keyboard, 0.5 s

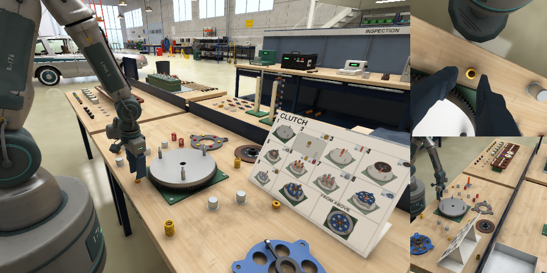R -267 445 670, -7 99 8, -69 -11 71, 36. Base. Camera 494, 0 42 91, 100 1 0

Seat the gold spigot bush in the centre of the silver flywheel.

> a2 f35 x6
